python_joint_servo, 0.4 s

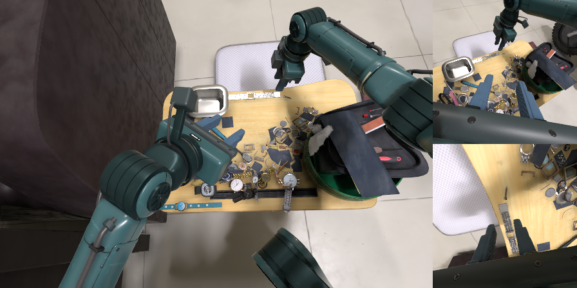R joints 34 40 -20 39 55 -71 -67, 488 -509 75, 11 12 -99, -70 71 1, 30. L joints 54 -3 -69 83 57 -57 170, 418 -238 310, 9 -74 -67, -99 -13 0, 40. Torso joints 64. Camera 274 -127 729, 31 -17 -94, -71 -70 -10
right.servo_j([0.597, 0.698, -0.347, 0.687, 0.964, -1.236, -1.178])
right.gripper.move(0.030)
left.servo_j([0.937, -0.057, -1.198, 1.451, 1.003, -1.001, 2.970])
left.gripper.move(0.040)
torso.move(0.064)

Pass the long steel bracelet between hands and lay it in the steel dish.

right.servo_j([0.592, 0.702, -0.343, 0.700, 0.963, -1.242, -1.172])
left.servo_j([0.938, -0.058, -1.193, 1.454, 1.002, -1.007, 2.972])
torso.move(0.021)
